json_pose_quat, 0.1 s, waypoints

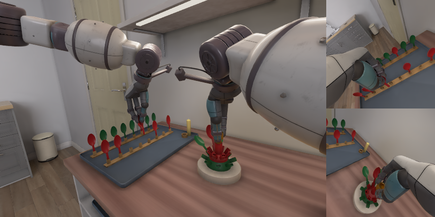R 784 51 131, 0 0 -100, 94 35 0, 17, tips 21 38 153, 34 74 155, 9 76 154. L 735 367 142, -1 -6 -100, 5 -100 6, 0, tips 22 -50 152, 34 -63 154, 9 -63 154. Base. Camera 348 -147 323, 70 68 -23, 68 -73 -7
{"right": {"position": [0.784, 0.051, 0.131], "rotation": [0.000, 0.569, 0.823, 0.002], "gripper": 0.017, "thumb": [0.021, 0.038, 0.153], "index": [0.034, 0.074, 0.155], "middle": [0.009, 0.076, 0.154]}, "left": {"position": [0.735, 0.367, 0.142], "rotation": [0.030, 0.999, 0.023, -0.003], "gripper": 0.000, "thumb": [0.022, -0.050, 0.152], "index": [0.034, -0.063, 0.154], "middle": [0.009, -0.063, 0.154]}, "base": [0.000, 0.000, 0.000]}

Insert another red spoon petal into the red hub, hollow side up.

{"right": {"position": [0.783, 0.051, 0.129], "rotation": [-0.003, 0.565, 0.825, 0.002], "gripper": 0.002, "thumb": [0.022, 0.054, 0.148], "index": [0.032, 0.067, 0.152], "middle": [0.009, 0.069, 0.151]}, "left": {"position": [0.754, 0.273, 0.182], "rotation": [0.127, 0.991, 0.029, 0.009], "gripper": 0.001, "thumb": [0.024, -0.070, 0.144], "index": [0.031, -0.053, 0.150], "middle": [0.008, -0.054, 0.148]}, "base": [0.000, 0.000, 0.001]}
